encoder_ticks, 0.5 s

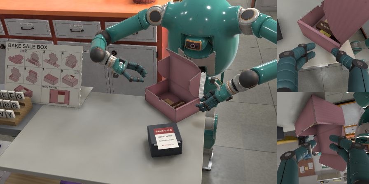R joints 40 69 -8 104 130 -79 -154, 423 -202 894, -14 88 -44, -99 -10 13, 30, tips 0 -24 146, 12 23 146, -12 23 147. L joints 85 74 -67 107 123 -48 32, 481 96 840, -4 -73 -68, -100 4 2, 37, tips 0 29 146, 12 -25 146, -12 -25 147. Torso joints 388. Base. Camera 1535 233 1600, -77 -32 -55, -35 93 -5
2503,2833,1956,3232,3529,1155,293,30,0,-24,146,12,23,146,-12,23,147,3017,2890,1282,3261,3452,1507,2416,37,0,29,146,12,-25,146,-12,-25,147,388,0,0,2048

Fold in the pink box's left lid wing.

2502,2833,1957,3232,3529,1155,292,30,0,-23,145,12,23,147,-12,24,147,3186,2596,1276,2804,3513,1113,2229,36,0,27,145,12,-26,146,-12,-26,146,388,0,0,2048
